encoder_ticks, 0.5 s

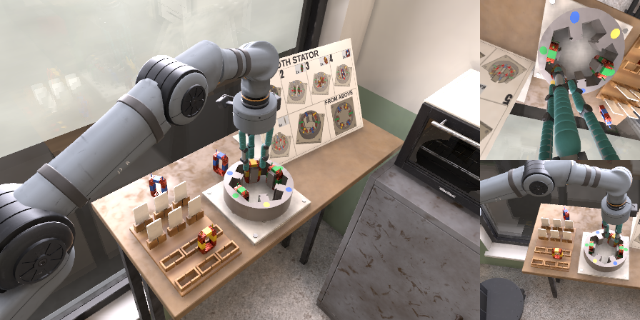R joints -7 13 66 42 -22 78 19, 754 -37 95, 10 -1 -99, -73 -68 -7, 36. Torso joints 916. Base. Camera 125 -336 727, 65 35 -67, 52 -85 6
1966,2198,2801,2520,1795,2938,2269,36,916,0,0,2048

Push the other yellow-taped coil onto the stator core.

1908,2286,2657,2725,1818,2878,2197,44,915,0,0,2048
